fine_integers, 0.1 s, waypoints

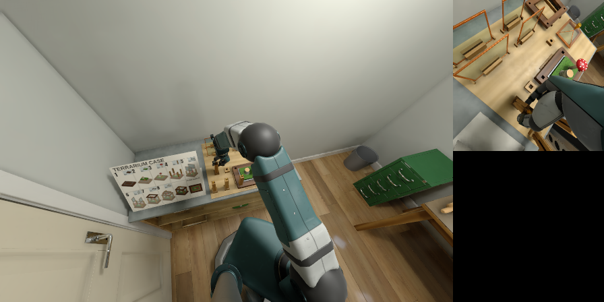R 359 469 960, -41 44 -80, 54 -59 -60, 11, tips 16 30 123, 15 68 125, 7 44 66. Base. Head 28 56. Camera 3 207 1756, 49 27 -83, 48 -88 0
35926,46861,95997,-23533,-9133,3104,1133,1550,2958,12348,1539,6795,12502,666,4387,6634,0,0,0,4961,9774

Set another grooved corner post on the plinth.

35916,46864,96188,-23462,-9238,3104,0,1630,3782,12119,1727,5726,12188,665,4386,6523,-4,0,-4,4937,9771
